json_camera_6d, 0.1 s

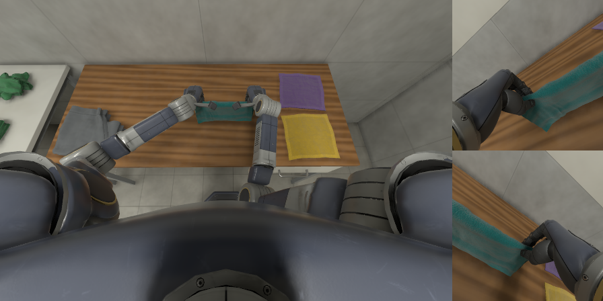R 106 -231 755, -8 11 99, -4 -99 10, 4, tips 16 35 125, 23 54 127, 5 55 126, -13 48 122, -28 49 109. L -117 -231 755, 8 11 99, -3 99 -11, 3, tips 16 -34 125, 21 -53 126, 3 -51 126, -13 -48 122, -28 -49 110. Base. Head 0 69. Camera 1600, 0 -36 -93
{"right": {"position": [0.106, -0.231, 0.755], "rotation": [-0.996, 0.032, -0.081, -0.041, -0.994, 0.104], "gripper": 0.004, "thumb": [0.016, 0.035, 0.125], "index": [0.023, 0.054, 0.127], "middle": [0.005, 0.055, 0.126], "ring": [-0.013, 0.048, 0.122], "little": [-0.028, 0.049, 0.109]}, "left": {"position": [-0.117, -0.231, 0.755], "rotation": [0.996, 0.021, -0.082, -0.030, 0.994, -0.105], "gripper": 0.003, "thumb": [0.016, -0.034, 0.125], "index": [0.021, -0.053, 0.126], "middle": [0.003, -0.051, 0.126], "ring": [-0.013, -0.048, 0.122], "little": [-0.028, -0.049, 0.110]}, "base": [0.000, 0.000, 0.000], "head": [-0.001, 1.201]}

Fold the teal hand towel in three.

{"right": {"position": [0.106, -0.231, 0.755], "rotation": [-0.996, 0.033, -0.081, -0.041, -0.994, 0.103], "gripper": 0.000, "thumb": [0.019, 0.071, 0.108], "index": [0.019, 0.031, 0.117], "middle": [0.005, 0.045, 0.121], "ring": [-0.013, 0.047, 0.122], "little": [-0.028, 0.049, 0.109]}, "left": {"position": [-0.118, -0.230, 0.755], "rotation": [0.996, 0.020, -0.082, -0.029, 0.994, -0.105], "gripper": 0.000, "thumb": [0.019, -0.069, 0.108], "index": [0.019, -0.030, 0.115], "middle": [0.004, -0.042, 0.121], "ring": [-0.012, -0.047, 0.122], "little": [-0.028, -0.050, 0.110]}, "base": [0.000, 0.000, 0.000], "head": [0.000, 1.199]}
